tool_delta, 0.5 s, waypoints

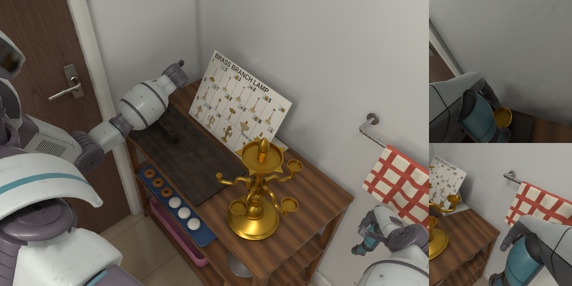R 392 895 478, -23 97 13, 46 -1 89, 34, tips 21 20 153, 21 96 155, 9 54 93. L -255 1073 1230, 1 97 26, 99 3 -16, 24, tips 21 -27 153, 22 -88 154, 9 -54 90. Base. Camera 1117, 0 74 67, 100 0 0

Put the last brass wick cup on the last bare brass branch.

R500500500500500500499t500501500i500500500m500501500 L499506480499500503484t501485497i502515497m500500492
